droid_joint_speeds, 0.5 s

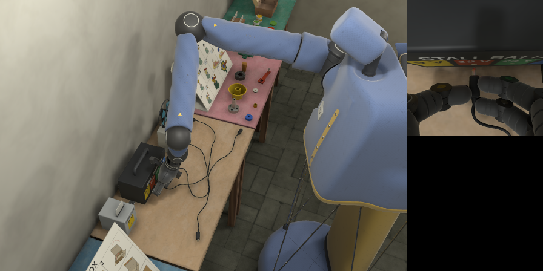R joints 101 11 -118 106 -71 -14 -63, 743 15 42, 30 -13 -95, -40 -92 0, 5, tips 0 -16 159, 15 12 162, -15 11 160. Torso joints 687. Base. Camera 555 1101 1501, 1 -69 -73, -100 -2 0

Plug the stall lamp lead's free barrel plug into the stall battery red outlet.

[0.00, 0.01, 0.00, -0.03, 0.01, 0.01, -0.05, 1.00, 0.000, 0.000, 0.000, 0.000, 0.000, 0.000, 0.000, 0.000, 0.000, 0.000, 0.000, 0.000, 0.000]
